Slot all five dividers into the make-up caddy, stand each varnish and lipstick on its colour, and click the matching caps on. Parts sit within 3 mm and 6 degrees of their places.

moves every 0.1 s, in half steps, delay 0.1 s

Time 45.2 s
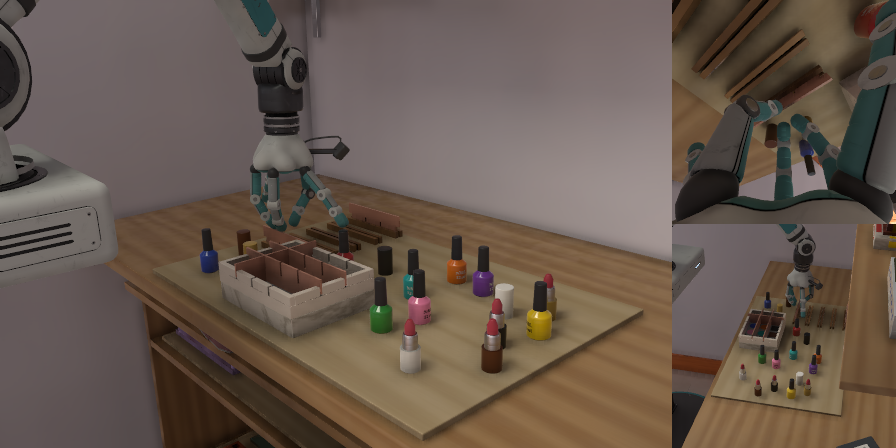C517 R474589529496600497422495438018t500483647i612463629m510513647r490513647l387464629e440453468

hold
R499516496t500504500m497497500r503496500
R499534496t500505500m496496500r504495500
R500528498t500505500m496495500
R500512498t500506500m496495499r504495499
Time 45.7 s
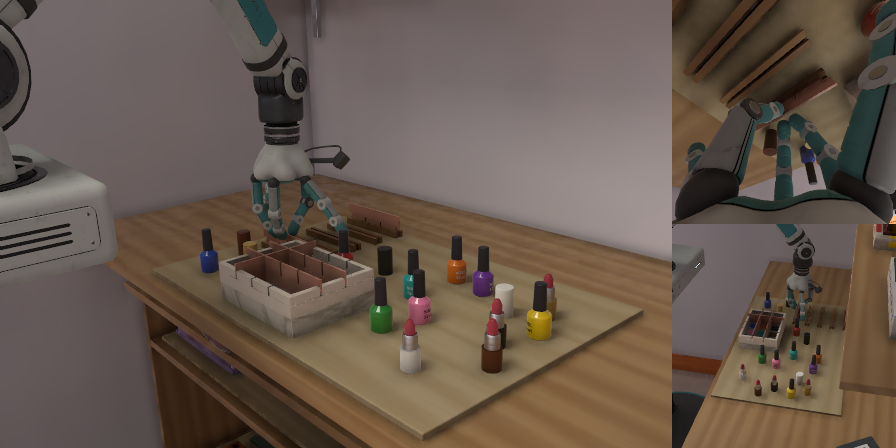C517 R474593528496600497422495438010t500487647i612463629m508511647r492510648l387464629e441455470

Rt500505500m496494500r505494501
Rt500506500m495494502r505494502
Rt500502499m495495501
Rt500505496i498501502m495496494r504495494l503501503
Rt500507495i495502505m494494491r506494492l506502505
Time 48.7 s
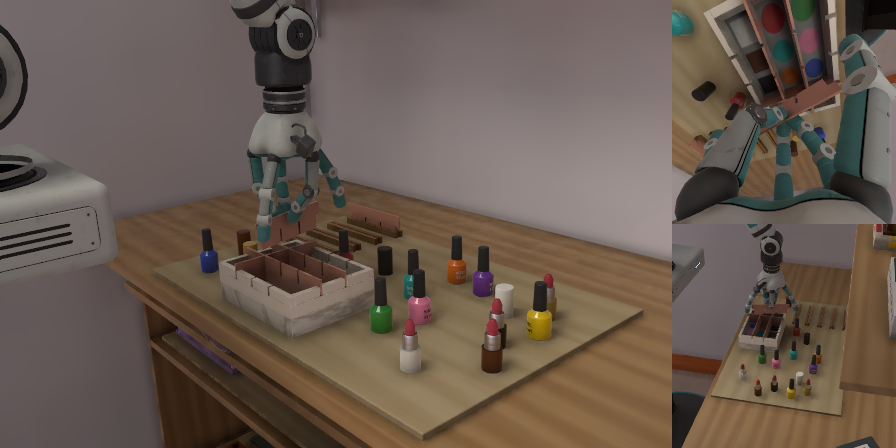C517 R479574488496600503418495557002t500492646i590471645m506508647r494507648l411471645e434434439

R504508455500536500500
R503510461500532498500
R501506476500518498500
R501502490500506500500
hold
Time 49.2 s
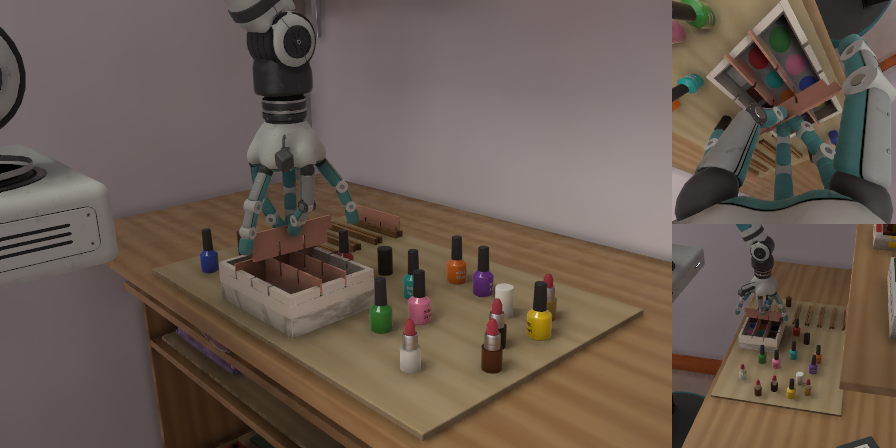C517 R480575478498600503438496578002t500492646i590471645m506508647r494507648l411471645e434432435

hold
R500502498502496498500t500505497r504494496
R500508498
R500512498502498500500
R500514498
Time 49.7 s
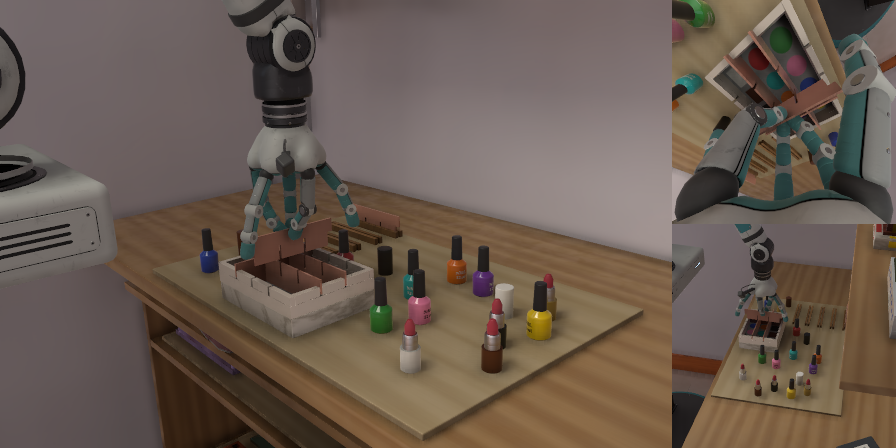C517 R480577478498600504437496578002t500493646i590471645m506508647r494507648l411471645e435433435

R500514498
R499514496
R500514498498500502500
R502514500497500505500m494494495r504495496
hold
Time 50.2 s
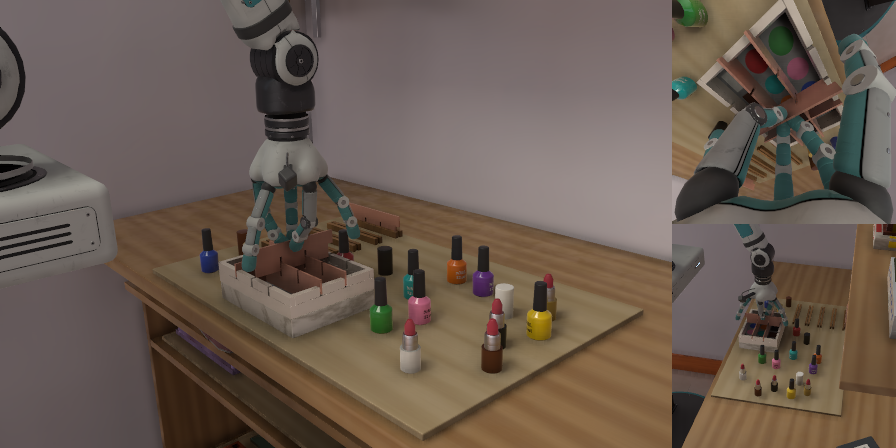C517 R481581478497600503437495577002t500493646i590471645m506508647r494507648l411471645e438435438

hold
hold
hold
R499500496
R497502496
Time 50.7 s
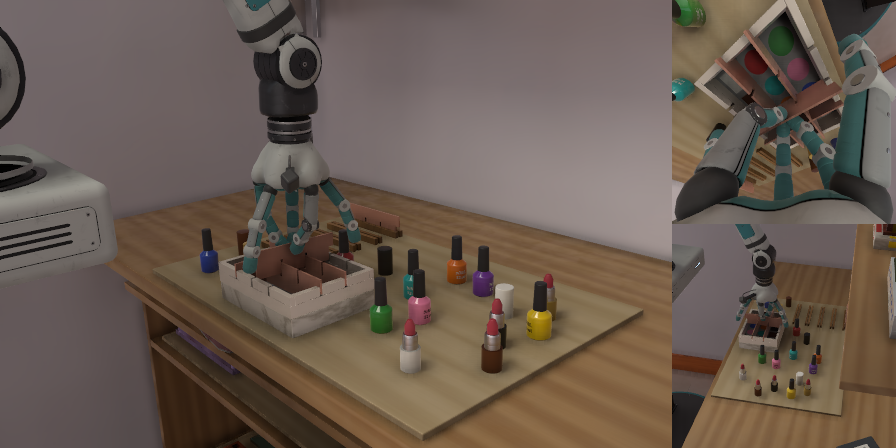C517 R481582478496600503437495577002t500493645i590471645m506508647r493508648l411471645e439436439

R497506496m493493495r504495497
R499508496
hold
Rt500504498r506494495
hold
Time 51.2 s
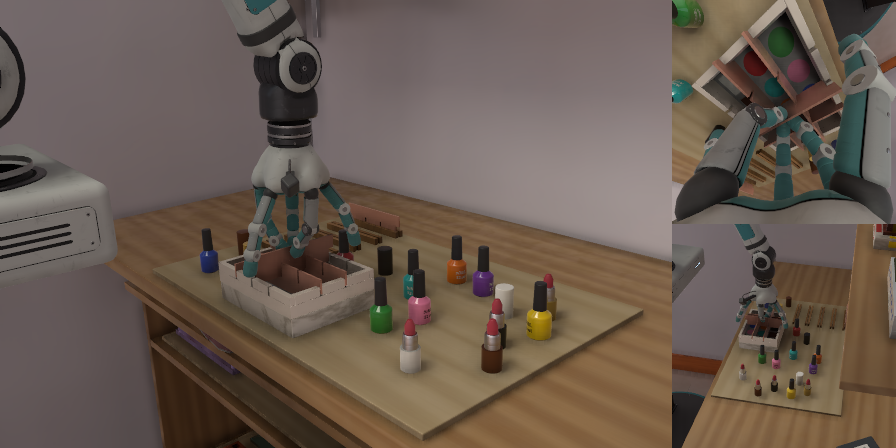C517 R481583478496600503437495577002t500493645i590471645m506508647r493508648l411471645e440436439

hold
R500498498m496494496
R500492498
R500488498498500502500
R499488496
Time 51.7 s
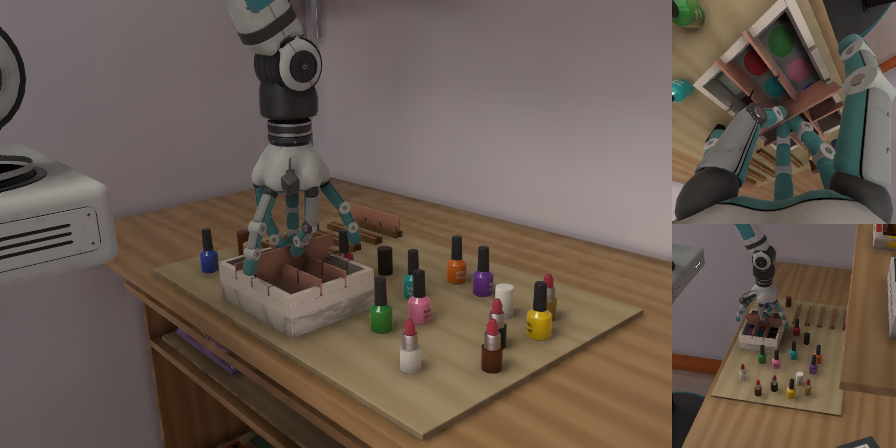C517 R481583478496600502437495577002t500492646i590471645m506507647r494507647l411471645e440436439

R499492496m495494496
hold
hold
R500500498498500502500
R500500500496502503500
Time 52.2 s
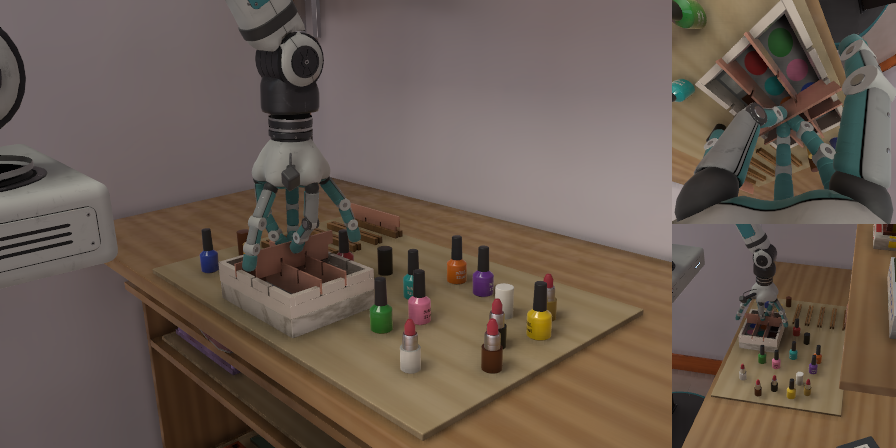C517 R481582478495600502437495577002t500492646i590471645m506507647r494507647l411471645e439436439

R498502498
R497504496
hold
hold
hold
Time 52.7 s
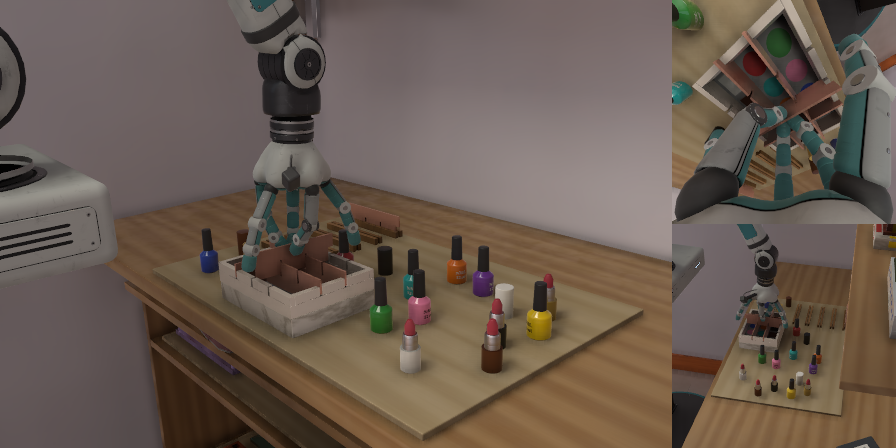C517 R481582478494600500438496578002t500492646i590471645m506507647r494507647l411471645e440436440

Rt500504498m494494495
R499502496
R499506496m495494496
R500508498
R500504498
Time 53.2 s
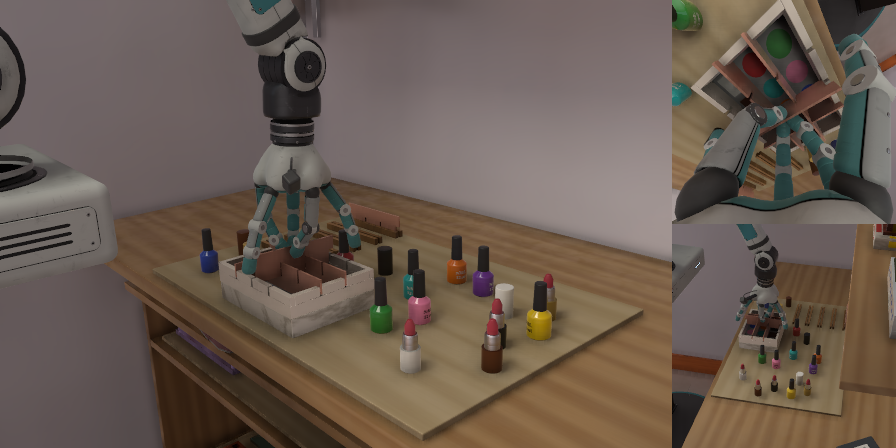C517 R481584478494600500438496578002t500492646i590471645m506507647r494507647l411471645e441437440

hold
hold
R499502496
R501506496
R501506496
